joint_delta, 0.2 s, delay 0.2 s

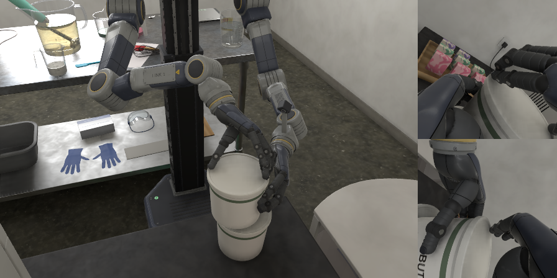R joints 16 66 -60 75 24 -60 -21, 697 -64 248, 62 -37 -69, 56 83 6, 96, tips 7 -13 122, 16 105 124, 4 105 125, -13 106 121, -28 104 103. L joints 3 42 -22 54 78 -31 18, 697 -41 194, 16 -97 -21, -99 -16 0, 96, tips 15 16 120, 21 -109 123, 4 -107 125, -13 -103 121, -28 -101 104. Torso joints 648. Camera 1203 -289 750, -76 23 -61, 30 96 0

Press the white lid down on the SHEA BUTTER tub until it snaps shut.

R498512507491521488488500t518504502i510502500m500500499r500500500l500500500 L500501500500500499501499t499497501i500507502m500503501r500502501 T499
